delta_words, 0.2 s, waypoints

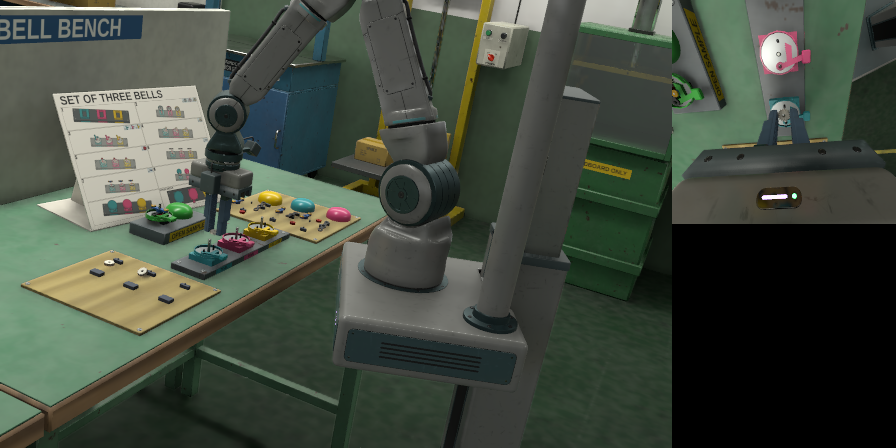R -150 526 1419, 0 100 0, 89 0 -45, 17. Base. Camera 595, 5 32 94, 99 -15 0

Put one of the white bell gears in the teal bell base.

R right 0 tipaway 0 close 8 B500500500
